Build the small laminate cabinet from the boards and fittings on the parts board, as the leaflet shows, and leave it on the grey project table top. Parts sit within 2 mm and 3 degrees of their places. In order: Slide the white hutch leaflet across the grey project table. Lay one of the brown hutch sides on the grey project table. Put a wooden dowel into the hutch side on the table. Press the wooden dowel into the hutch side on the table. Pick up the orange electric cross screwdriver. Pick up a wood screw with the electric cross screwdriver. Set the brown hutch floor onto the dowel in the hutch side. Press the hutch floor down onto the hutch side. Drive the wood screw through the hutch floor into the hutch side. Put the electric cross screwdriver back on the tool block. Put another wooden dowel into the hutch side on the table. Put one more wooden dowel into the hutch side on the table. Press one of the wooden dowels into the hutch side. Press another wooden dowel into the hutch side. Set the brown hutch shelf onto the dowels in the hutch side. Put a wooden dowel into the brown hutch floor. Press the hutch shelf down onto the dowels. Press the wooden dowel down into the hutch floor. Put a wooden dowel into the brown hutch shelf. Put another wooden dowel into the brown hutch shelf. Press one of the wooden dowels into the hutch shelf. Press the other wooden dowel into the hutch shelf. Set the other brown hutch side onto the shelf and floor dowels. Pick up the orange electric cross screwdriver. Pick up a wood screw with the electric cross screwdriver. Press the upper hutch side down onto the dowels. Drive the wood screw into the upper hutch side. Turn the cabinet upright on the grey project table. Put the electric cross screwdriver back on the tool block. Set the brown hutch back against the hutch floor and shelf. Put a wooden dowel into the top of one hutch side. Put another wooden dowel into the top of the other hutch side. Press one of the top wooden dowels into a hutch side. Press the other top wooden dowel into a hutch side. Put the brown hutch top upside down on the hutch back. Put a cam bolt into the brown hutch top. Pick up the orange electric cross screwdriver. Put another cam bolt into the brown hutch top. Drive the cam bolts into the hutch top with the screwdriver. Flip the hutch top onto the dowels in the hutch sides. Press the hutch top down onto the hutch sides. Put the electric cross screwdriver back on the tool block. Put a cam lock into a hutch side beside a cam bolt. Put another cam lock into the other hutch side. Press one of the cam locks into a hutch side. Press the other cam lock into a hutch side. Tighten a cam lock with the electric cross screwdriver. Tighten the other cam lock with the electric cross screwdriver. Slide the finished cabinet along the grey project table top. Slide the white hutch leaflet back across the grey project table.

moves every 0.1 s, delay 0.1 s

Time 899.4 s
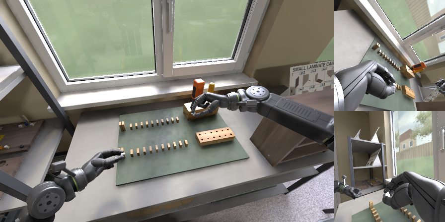C542 R528582340424553461438459566007t513530604i520549605m505551605r492536547l481535543e618567282 L463607313596502527525456414007t512471604i520453605m506450605r492464547l482465543e413621210 E488542

R518482484490507510500e512507470
R513487488492505507500e508510476
R509491492495504505500e504509484
R505495495e502506491
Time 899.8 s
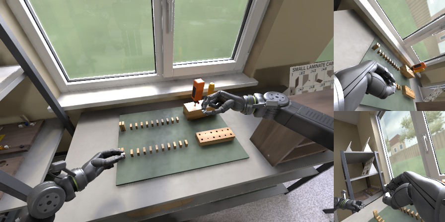C542 R535575335415538464449461577007t513530604i520549605m505551605r492536547l481535543e623567271 L463607313596502527525456414007t512471604i520453605m506450605r492464547l482465543e413621211 E488542

Re500504497
hold
R500499498
hold
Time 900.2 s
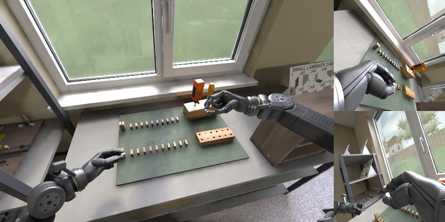C542 R536574334414536464452462579007t513530604i520549605m505551605r492536547l481535543e623569269 L463607313596502527525456414007t512471604i520453605m506450605r492464547l482465543e413621210 E488542

hold
Lt502491497
hold
hold
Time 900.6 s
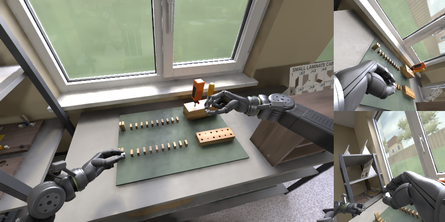C542 R536574334414535464452461579007t513530604i520549605m505551605r492536547l481535543e623569269 L463607313596502528525456414007t513471604i520453605m506450605r492464547l482465543e413621210 E488542

R499499499 L499500499t501494498i499502499m499504498
R498499499 Lr500500501l501501501
Lt500494498
L499500499i500502500r500501501
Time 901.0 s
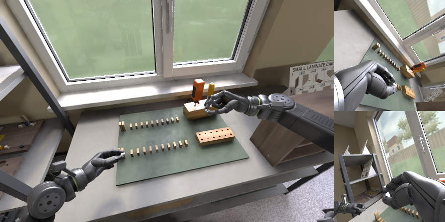C542 R536574334414535464452461579007t513530604i520549605m505551605r492536547l481535543e623569269 L463607313596502527525456414007t513471604i520453605m505450605r492464547l482465543e413621210 E488542

hold
hold
R500497499 L499497499
R500491499e500494500 L499491499e500492500
